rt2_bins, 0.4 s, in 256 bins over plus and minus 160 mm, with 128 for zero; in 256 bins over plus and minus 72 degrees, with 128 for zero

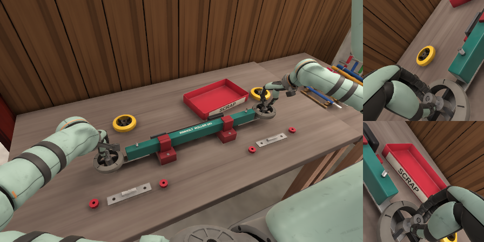R 530 -326 106, 0 0 -100, 97 25 0, 13, tips 12 26 104, 18 53 105, 3 50 104. L 532 326 104, 0 0 -100, -97 26 0, 13, tips 12 -27 104, 18 -53 106, 4 -51 105. Base. Camera 39 285 636, 67 -31 -67, -41 -91 1

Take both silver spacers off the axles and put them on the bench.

0 113 105 150 129 128 126 255 128 128 128 128 128 128 128 128 128 113 150 150 128 128 129 255 128 128 128 128 128 128 128 128 128 128 128 128
